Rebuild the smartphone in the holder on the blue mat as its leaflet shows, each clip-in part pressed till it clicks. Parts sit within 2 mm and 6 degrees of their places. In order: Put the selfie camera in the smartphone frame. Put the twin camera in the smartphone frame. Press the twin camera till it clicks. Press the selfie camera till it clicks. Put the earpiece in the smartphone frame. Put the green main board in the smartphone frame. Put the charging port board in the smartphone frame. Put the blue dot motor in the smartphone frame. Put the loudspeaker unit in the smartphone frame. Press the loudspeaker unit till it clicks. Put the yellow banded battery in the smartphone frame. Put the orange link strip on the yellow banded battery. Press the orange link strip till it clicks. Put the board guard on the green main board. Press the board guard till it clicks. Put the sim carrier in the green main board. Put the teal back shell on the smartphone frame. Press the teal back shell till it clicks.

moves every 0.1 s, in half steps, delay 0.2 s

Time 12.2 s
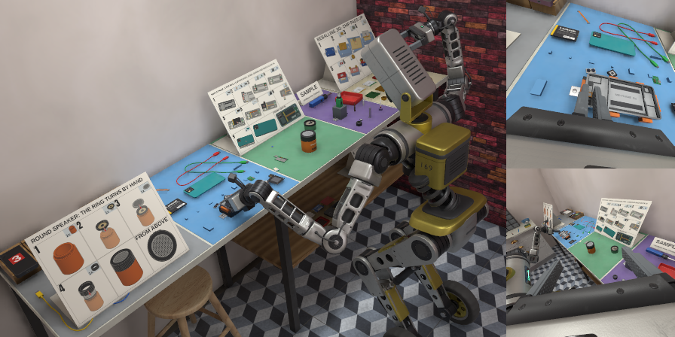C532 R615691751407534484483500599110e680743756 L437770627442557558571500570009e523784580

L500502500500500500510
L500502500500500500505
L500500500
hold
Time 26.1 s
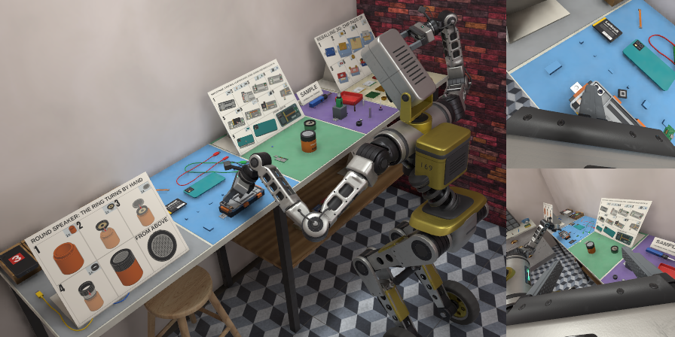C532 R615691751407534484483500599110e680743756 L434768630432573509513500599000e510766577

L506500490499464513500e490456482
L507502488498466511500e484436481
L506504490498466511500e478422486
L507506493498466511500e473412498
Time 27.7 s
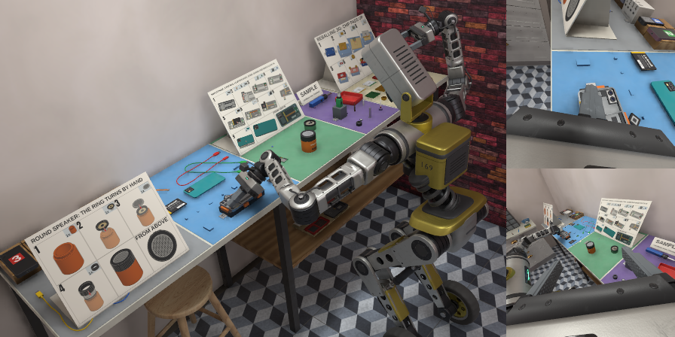C532 R615691751407533484483500599110e680743756 L437771626425556465458499591000e502746577

R496500500
hold
hold
L502512501
L502492501e497488501
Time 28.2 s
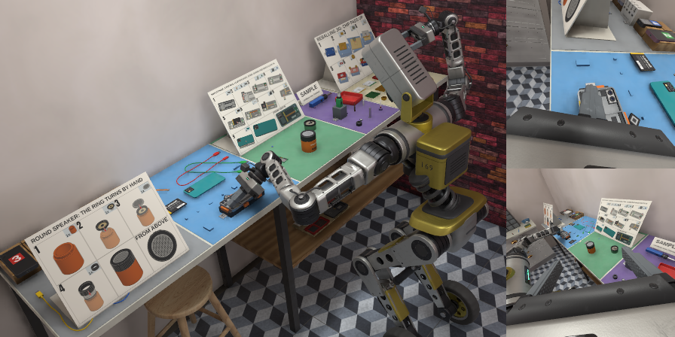C532 R615691751407533484483500599110e680743756 L437771626423554465458498591000e502746577

L505476510501506494500e497476498
L515462521501510498532e496484502
L530464544500520500500
L540466564500530500500
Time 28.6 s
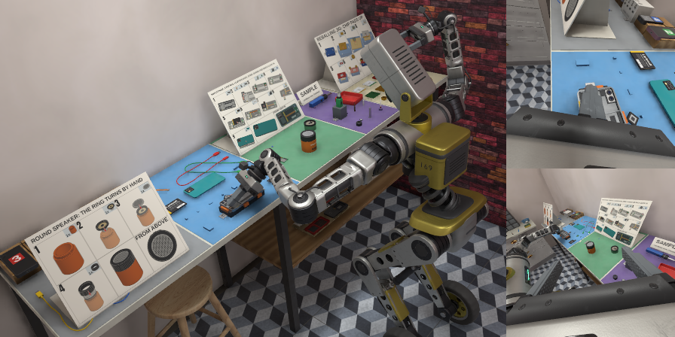C532 R615691751407534484483500599110e680743756 L438768627425557468460500592000e502744577

L549472577500536500500
L552476583500538500500e489518526
L556480588501538498500e485522536
L560482590501538498500e483518543
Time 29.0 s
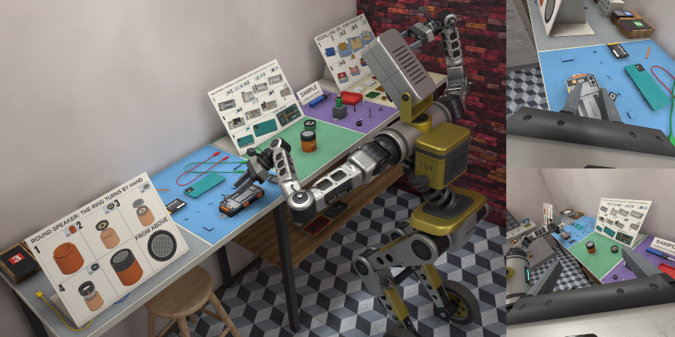C532 R615691751407534484483500599110e680743756 L446761639420557483479500598032e501746579

L561484591500538500500e481512547
L566486592500538500500e480506551
L568488593499536497500e477494556
L570490592499536497500e479492562
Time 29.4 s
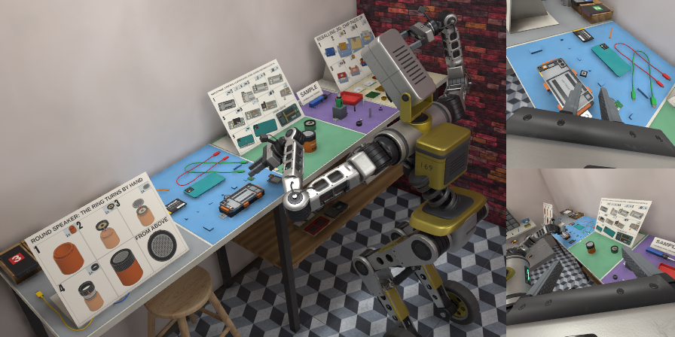C532 R615691751407534484483500599110e680743756 L461757662419557509511500599032e496750591

L573492591501536498500e481492561
L574492590501534498500e481484561
L575492588499534497500e484478565
L576494586499534497500e489478568
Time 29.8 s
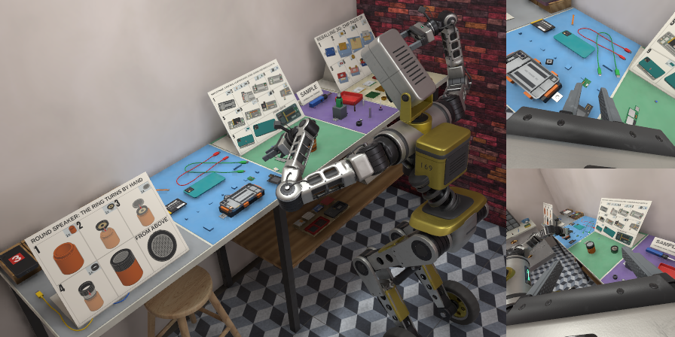C532 R615691751407534484483500599110e680743756 L477755682425559530537500593032e491748606

L577496585499532497500e495478574
L580498584498530496500e497472578
L581498582498530496500e503480579
L579498581498528496500e508494580
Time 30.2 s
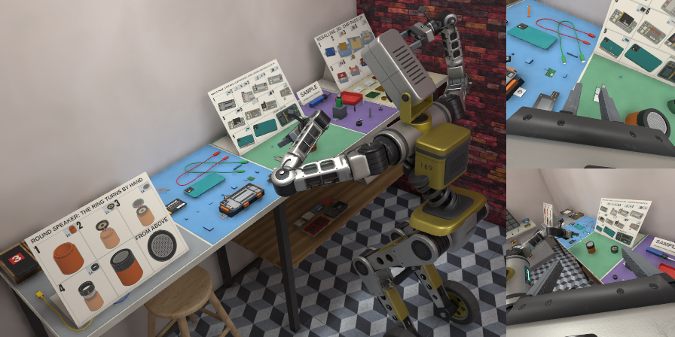C532 R615691751407534484483500599110e680743755 L492754699434560545557500582032e490744618

L582500581499528497500
L583502579499528497500
L584502577498526496500
L585504575497526498500
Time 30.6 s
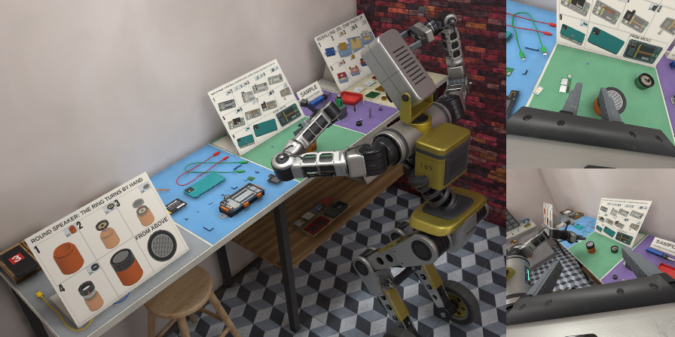C532 R615691751407534484483500599110e680743755 L510753717446562557573500568032e492741636

L586506574497526498500
L586506574498524496500
L587508572499522497500
L587510572498522499500
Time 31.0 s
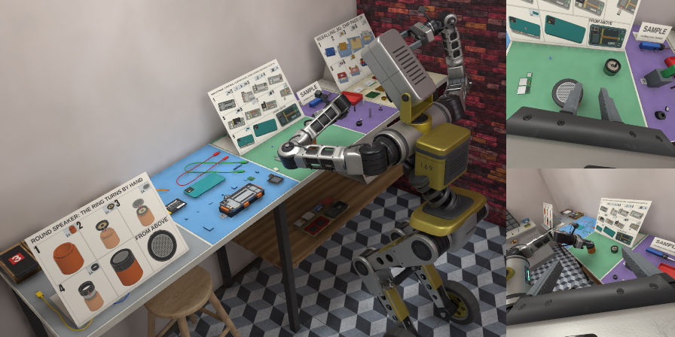C532 R615691751407534484483500599110e680743755 L529754733460565565585501553032e499741654

L588512570497522498500
L587514569497522498500
L588520568497522498500
L588522568497520498500
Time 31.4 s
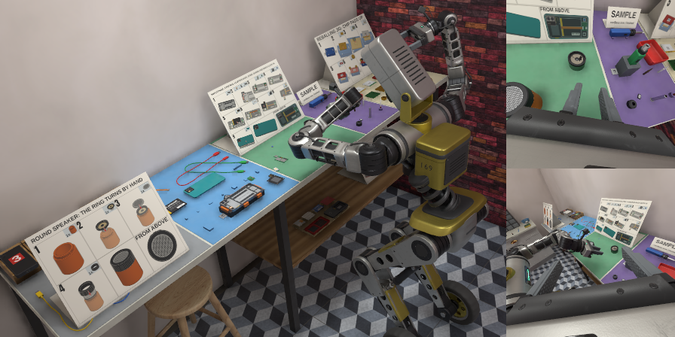C532 R615691751407534484483500599110e680743755 L551757751473567569593500536032e514741672

L586526567498518499500
L581532563498518499500
L566534552498516499500
L548534541498512499500
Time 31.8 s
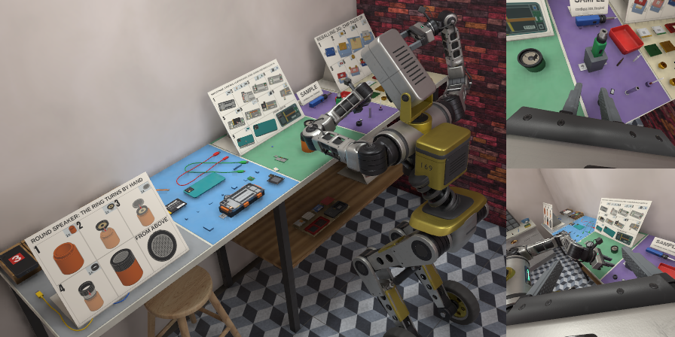C532 R615691751407534484483500599110e680743755 L571762766484569570598500522032e528742683

L527528528498508499500
L511520516
L501510505
L499504502
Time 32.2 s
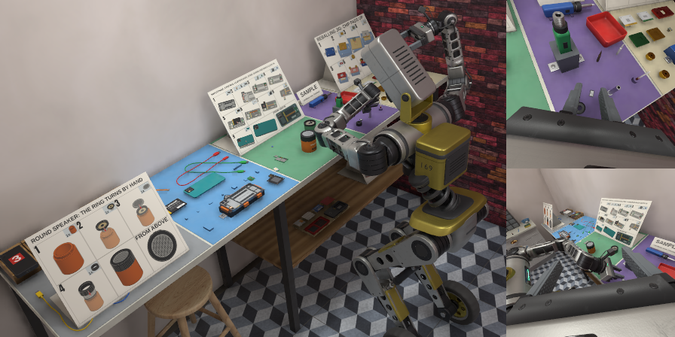C532 R615691751407534484483500599110e680743755 L580769774490571570599500514032e536743686

hold
hold
hold
L500514504500502500486
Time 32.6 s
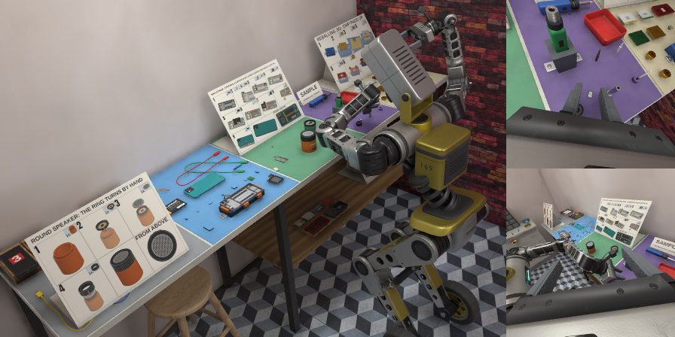C532 R615691751407534484483500599110e680743755 L580770775490571570599500514032e536744686

L504526509
L505532510500502500500
L506530509500504500500
L503528507
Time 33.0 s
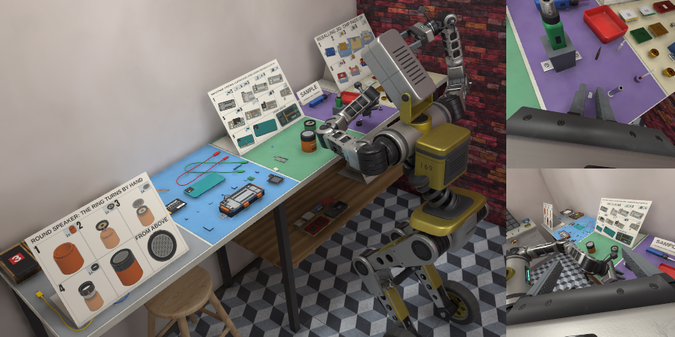C532 R615691751407534484483500599110e680743755 L580773776491571570599500513018e536745686

L502522504
L502516501
L500512500
hold
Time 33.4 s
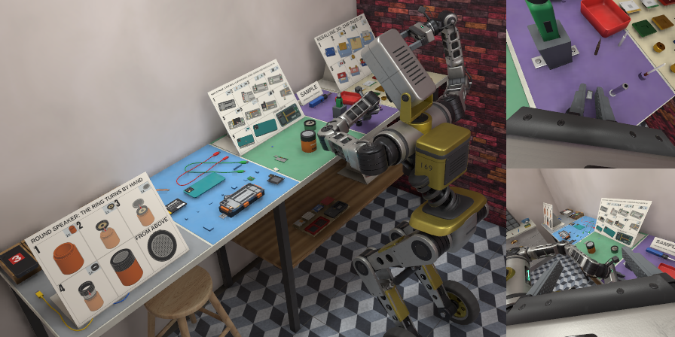C532 R615691751407534484483500599110e680743755 L581779777492571570599500511018e537748686

hold
L498504499500500500490
hold
hold
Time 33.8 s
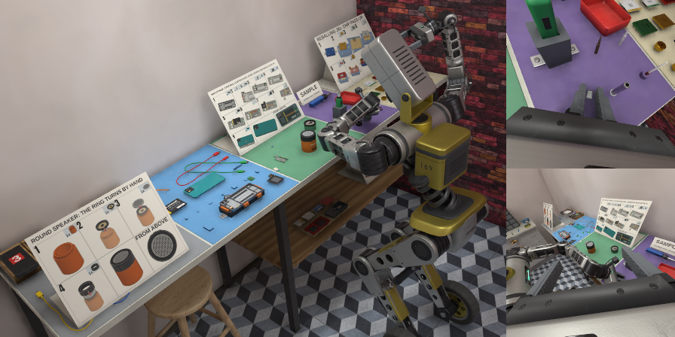C532 R615691751407534484483500599110e680743755 L581780777492570571599500511018e537749685

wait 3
L497496501
L498486499
L494470494500498500500
L485458486502498501500
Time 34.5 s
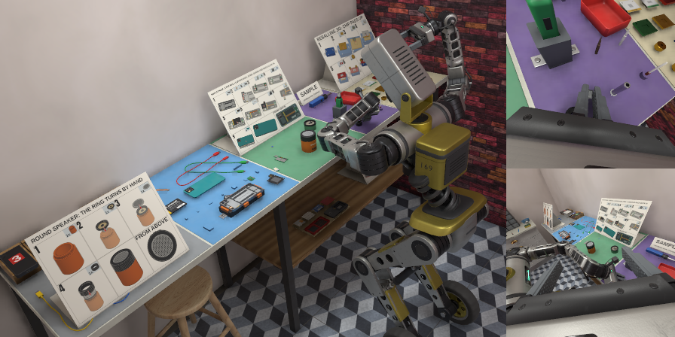C532 R615691751407534484483500599110e680743755 L581778777492570570599500511009e537748685

L464452471504494500500
L447450453504492500500
L433454440506490501500
L427458435506490501500
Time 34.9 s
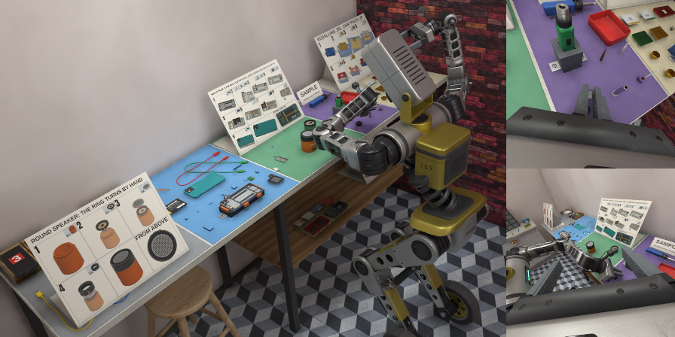C532 R615691751407533484483500599110e680743755 L574768771489569572599500515009e529745682

L422466431506490501500
L422470429506490501500
L423476427504490500500
L423478427503490502500
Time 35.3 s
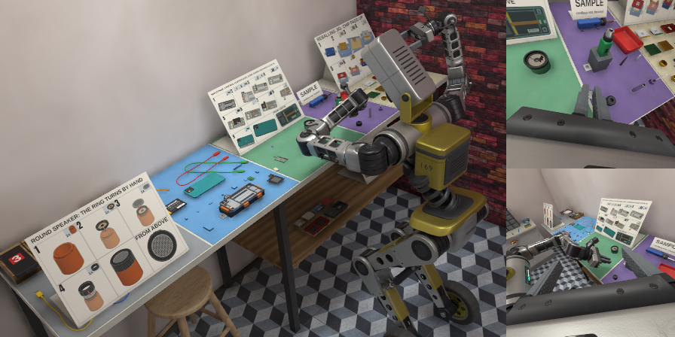C532 R615691751407533484483500599110e680743755 L559761758484565574598500521009e517744674

L421482426503490502500
L421484426502490501500e446494420
L421486426502490501500e450492413
L422486424502488501500e458496411
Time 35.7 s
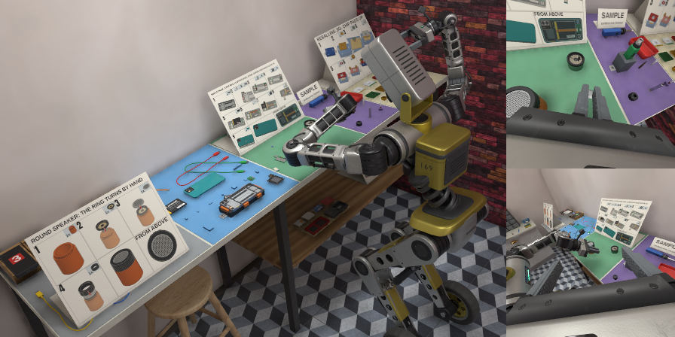C532 R615691751407533484483500599110e680743755 L542756741478562575596500528009e503744659

L422490424502488501500e464498405
L422492424502490501500e469498394
L422494424502490501500e475496387
L422494424500490500500
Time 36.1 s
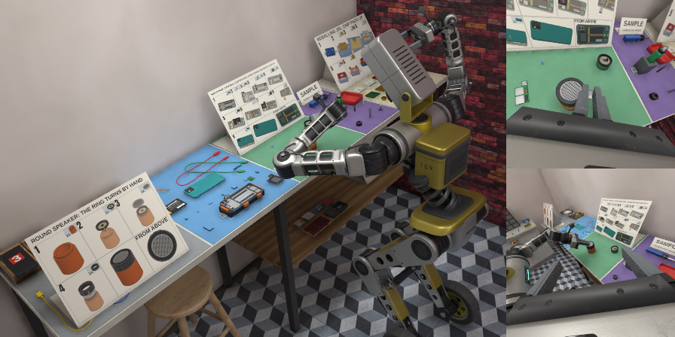C532 R615691751407534484483500599110e680743755 L523753723470560574593500537009e491743633

L422496424500490500500
L423496423500490500500
L423498423500490500500
L423500423498492499500
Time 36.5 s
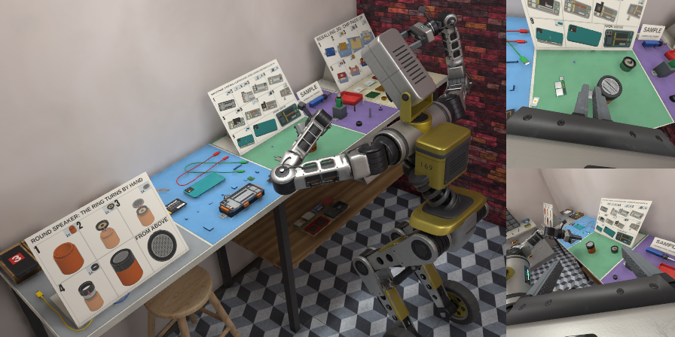C532 R615691751407534484483500599110e680743755 L508752708466560573590500543009e490741614

L423500423498492499500
L423500423498490499500
L423504423498490499500
L425504424498490499500
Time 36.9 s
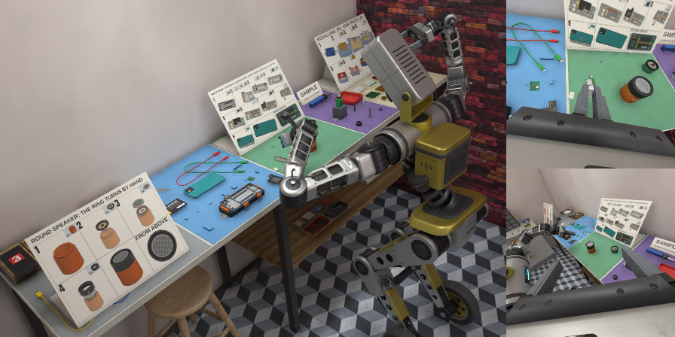C532 R615691751407533484483500599110e680743755 L491752691461560570587500549009e496737587

L425506424498490499500
L426508422497490498500e550480441
L424510421497490498500e546484455
L424512421497490498500
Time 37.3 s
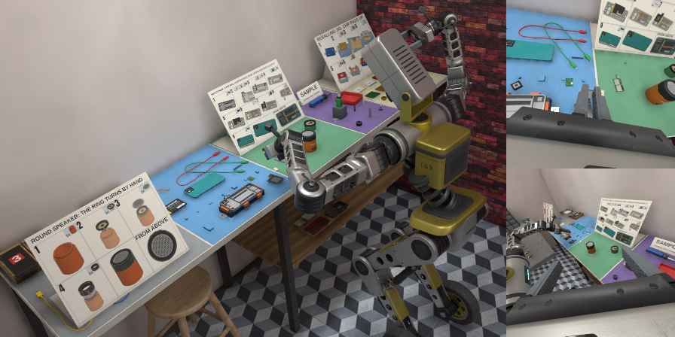C532 R615691751407534484483500599110e680743755 L474753674457562566583500555009e507729569

L426514422495492497500
L426516422495492497500
L426520422495490497500
L429522421495490497500
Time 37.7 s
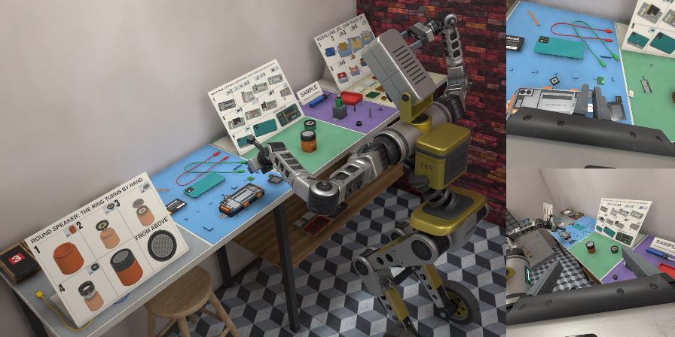C532 R615691751407533484483500599110e680743755 L455756654453565560579500561009e518725559

L430528422495490497500
L433532426495492497500
L446536439495492497500e497508501
L462538455495494497500e493512503
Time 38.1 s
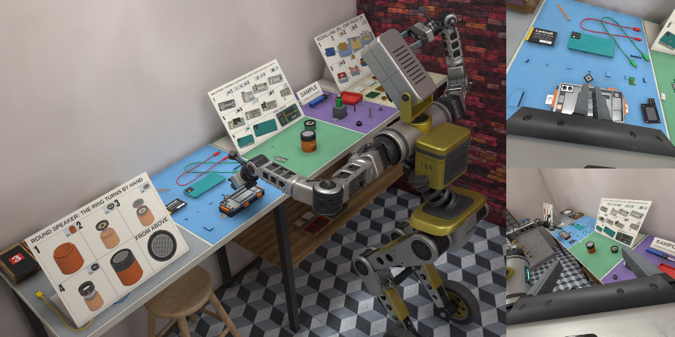C532 R615691751407534484483500599110e680743755 L440762637451568555574500567009e519724558

L478530475497496498500
L491522488
L499512495
L501504498
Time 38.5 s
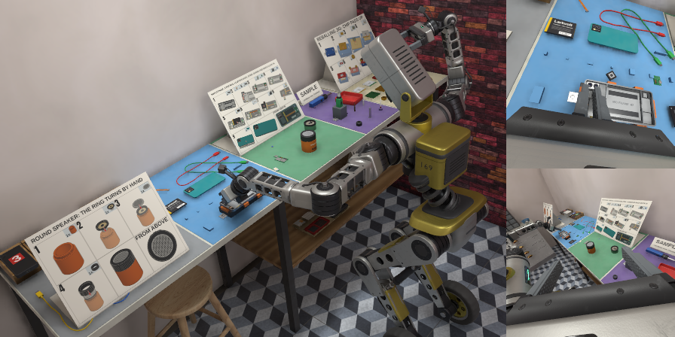C532 R615691751407534484483500599110e680743755 L434768631451570552572500569009e518726559

hold
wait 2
L500504500
L500510500
L500510500
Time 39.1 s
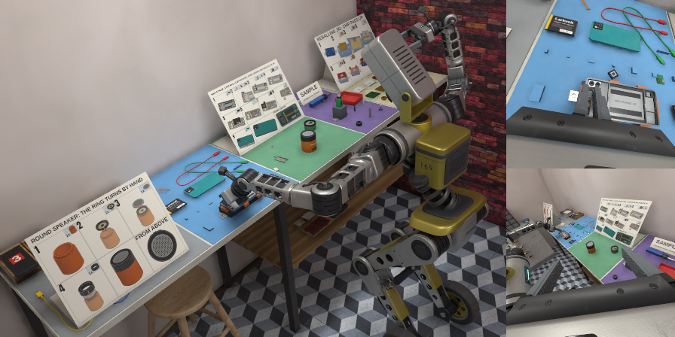C532 R615691751407534484483500599110e680743755 L434769630451570551572500569009e519726558

L499506502
L500504500
L500502500
hold
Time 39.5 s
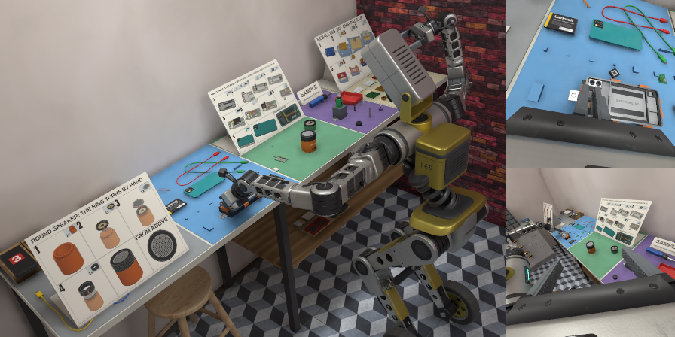C532 R615691751407534484483500599110e680743755 L434771630451570551572500569009e518726559

hold
L500500500500500500505
hold
hold
hold
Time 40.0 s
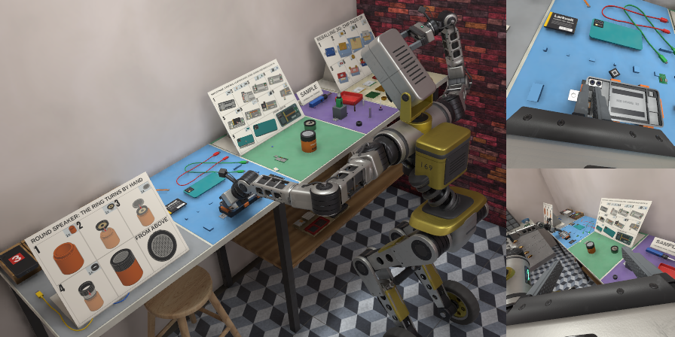C532 R615691751407534484483500599110e680743755 L434771630451570551572500569015e518726559

hold
hold
L500492500
L500484500
L504474505502498501500
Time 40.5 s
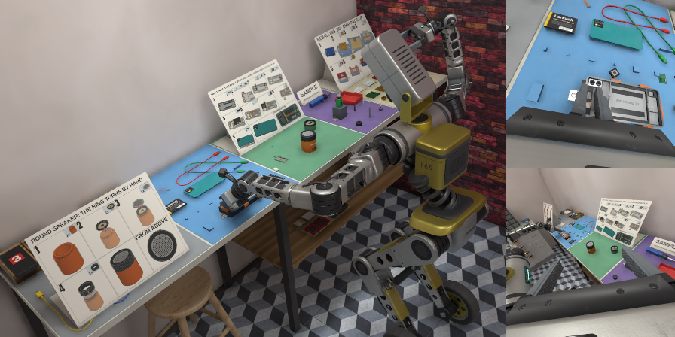C532 R615691751407534484483500599110e680743755 L434771630451570551572500569014e518726559

L511464516502498501540
L527462540503498502540
L541466563504498505540
L550474575506498506518
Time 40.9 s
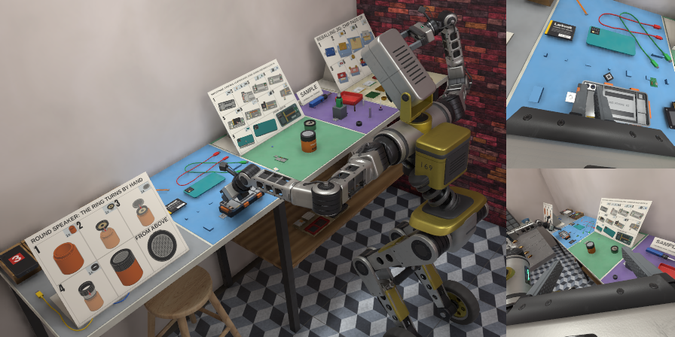C532 R615691751407534484483500599110e680743755 L436764633450569552571500570029e519725558

L556482581506498506500
L557490584504496505500
L557494584503496502500
L557500584503498502500
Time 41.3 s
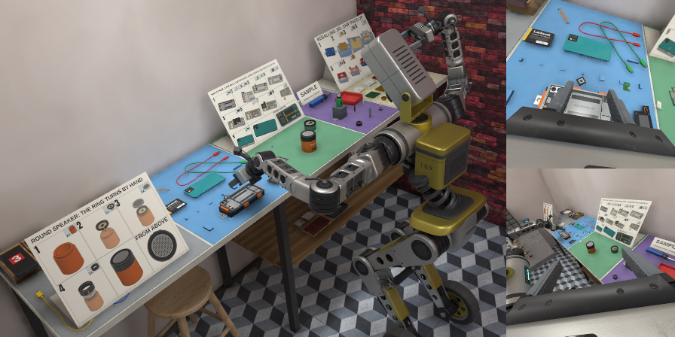C532 R615691751407534484483500599110e680743755 L448759650446565553570501571062e517724560

L557502584503498502500
L557502587503496502500
L556504585
L554506584502496501500
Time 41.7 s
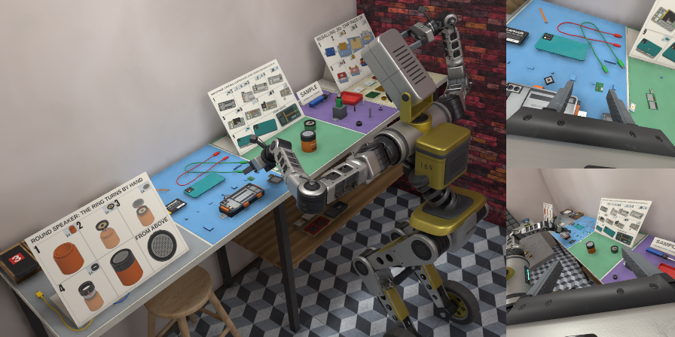C532 R615691751407534484483500599110e680743755 L462759671443563553568500573062e505731571

L554508584e449542595
L555510587500498500500e454534606
L553514586498496499500
L548522586
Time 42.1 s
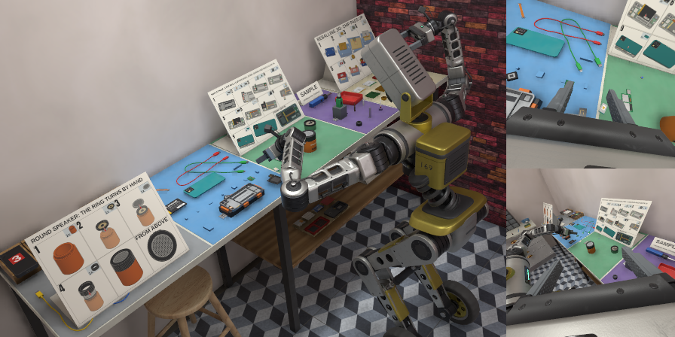C532 R615691751407534484483500599110e680743755 L473761687442562552567500575062e497739585

L543530583499498497500
L528536569499498497500
L514538551498498499500
L504532528
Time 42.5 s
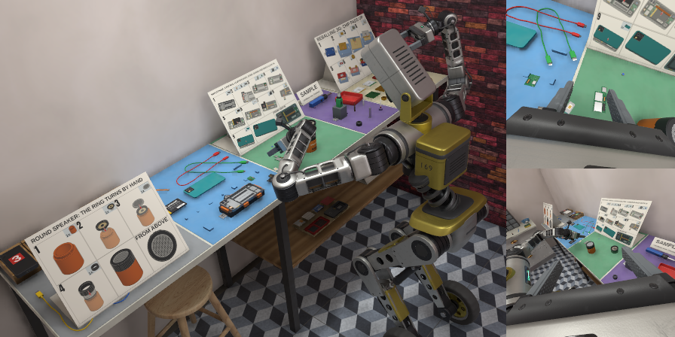C532 R615691751407534484483500599110e680743755 L483767707441564550565500576062e491747614

L499520513
L497510505
L499504502
hold
